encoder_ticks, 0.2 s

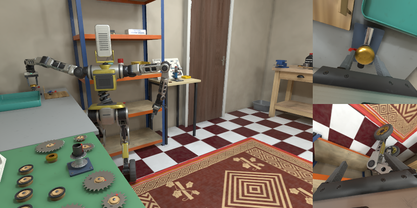R joints 57 110 -137 113 -43 10 -125, 62 -414 602, 14 32 -94, -91 41 0, 110. L joints -21 112 -10 42 -52 86 159, 291 722 918, 0 0 -100, -44 90 0, 56. Torso joints 289. Base. Camera -1733 -201 1244, 95 -13 -28, -14 -99 -2
2696,3296,487,3337,1554,2167,630,110,1810,3323,1933,2526,1453,3021,3857,56,289,0,0,2048

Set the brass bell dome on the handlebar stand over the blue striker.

2697,3296,486,3336,1554,2167,630,110,1821,3319,1924,2536,1449,3014,3861,46,289,0,0,2048
